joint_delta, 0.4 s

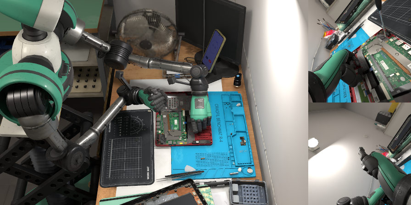R joints 16 -2 -53 92 71 90 -2, 472 -20 226, 92 2 38, -4 -99 15, 0, tips 54 100 77, 23 46 56, 5 45 53, -12 42 47, -29 41 44. L joints 53 4 -34 57 60 -81 -68, 555 -10 10, 0 1 -100, 6 100 1, 1, tips 18 -35 106, 18 -59 108, 7 -43 74, -10 -40 65, -21 -39 59. Torso joints 226. Base. Camera 439 -1183 1246, -2 73 -68, 100 -3 -6

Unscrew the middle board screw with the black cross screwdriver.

R553492470455533589475500t501500500i500502499m500503499r500502499l500501499 L499498498491497504496502i499496503m500500501r500500500l501501499 B500500500
